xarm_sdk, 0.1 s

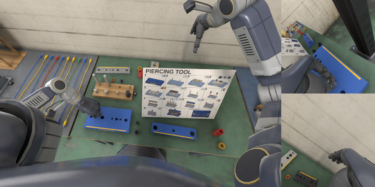R 569 -157 344, 0 0 -100, 100 0 0, 96, tips 15 -12 123, 21 106 124, 4 106 125, -13 107 122, -28 104 102. L 263 285 59, 0 0 -100, 25 97 0, 0, tips 15 -37 125, 24 -50 126, 6 -54 126, -10 -41 61, -21 -40 55. Base. Head 8 62. Camera 97 10 693, 46 6 -88, 14 -99 0
right.set_servo_cartesian([569.2, -157.3, 344.3, -179.8, 0.0, 90.0])
right.set_gripper_position(850)
right.move_thumb(14.9, -12.0, 123.1)
right.move_index(21.1, 105.6, 124.2)
right.move_middle(3.9, 106.3, 125.3)
right.move_ring(-12.6, 106.7, 121.6)
right.move_little(-28.2, 104.4, 102.2)
left.set_servo_cartesian([263.1, 284.7, 58.6, -179.9, 0.2, 165.5])
left.set_gripper_position(0)
left.move_thumb(15.4, -36.9, 125.1)
left.move_index(23.8, -49.7, 125.5)
left.move_middle(5.9, -53.7, 125.8)
left.move_ring(-9.6, -40.8, 60.6)
left.move_little(-21.3, -40.0, 55.0)
base.move(0.0, 0.0, 0.0)
head.move(8.0, 61.9)

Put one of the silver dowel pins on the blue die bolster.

right.set_servo_cartesian([569.0, -157.2, 344.4, -179.9, 0.0, 90.0])
left.set_servo_cartesian([263.1, 285.1, 61.1, -179.9, 0.2, 165.5])
left.set_gripper_position(18)
left.move_thumb(15.4, -34.4, 125.1)
left.move_index(24.3, -53.6, 126.5)
left.move_middle(5.9, -56.1, 125.9)
left.move_ring(-9.7, -41.0, 60.4)
left.move_little(-21.0, -40.0, 55.0)
base.move(-0.2, -0.1, 0.0)
